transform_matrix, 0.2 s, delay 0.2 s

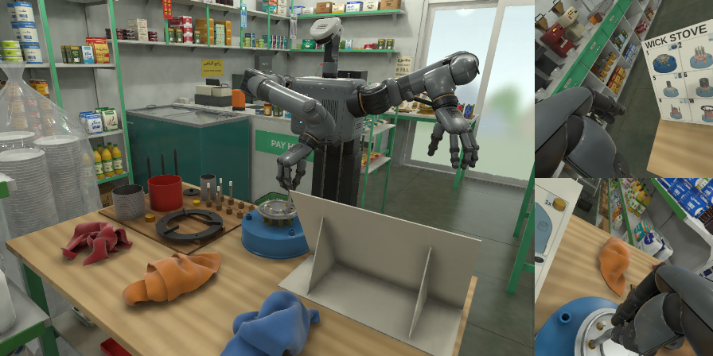R 555 133 203, 5 -3 -100, 89 -44 6, 0, tips 17 37 124, 24 52 125, 6 53 125, -14 43 56. L 399 523 332, 0 0 -100, -70 -71 0, 96, tips 17 13 122, 29 -106 123, 6 -107 125, -18 -107 121. Camera 1417 636 579, -78 -53 -33, -57 82 2
right matrix: 0.445 0.894 0.049 0.555 0.896 -0.444 -0.026 0.133 -0.001 0.055 -0.998 0.203; gripper: 0.000; thumb: 0.017 0.037 0.124; index: 0.024 0.052 0.125; middle: 0.006 0.053 0.125; ring: -0.014 0.043 0.056
left matrix: 0.711 -0.703 -0.001 0.399 -0.703 -0.711 0.003 0.523 -0.002 -0.001 -1.000 0.332; gripper: 0.096; thumb: 0.017 0.013 0.122; index: 0.029 -0.106 0.123; middle: 0.006 -0.107 0.125; ring: -0.018 -0.107 0.121

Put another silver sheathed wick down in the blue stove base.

right matrix: 0.445 0.894 0.049 0.555 0.896 -0.444 -0.026 0.134 -0.002 0.055 -0.998 0.181; thumb: 0.018 0.048 0.119; index: 0.024 0.047 0.124; middle: 0.006 0.046 0.121
left matrix: 0.711 -0.703 -0.001 0.399 -0.703 -0.711 0.003 0.522 -0.003 -0.001 -1.000 0.332
